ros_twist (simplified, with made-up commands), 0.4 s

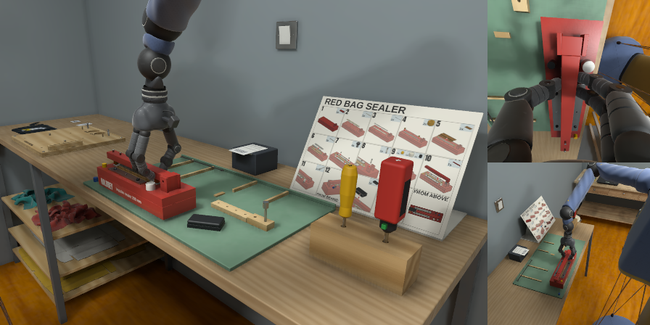R 576 -54 107, -3 8 -100, -98 -18 2, 21, tips 0 -22 176, 15 21 177, -15 22 178. Camera 261 -917 406, 54 79 -30, 82 -57 0

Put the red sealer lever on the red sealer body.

twist: {linear: {x: -0.001, y: -0.003, z: -0.003}, angular: {x: -0.02, y: 0.00, z: 0.00}}
gripper: {position: 0.024}
thumb: {thumb_x: 0.000, thumb_y: -0.075, thumb_z: 0.032}
index: {index_x: 0.000, index_y: 0.063, index_z: 0.023}
middle: {middle_x: 0.000, middle_y: 0.070, middle_z: 0.030}
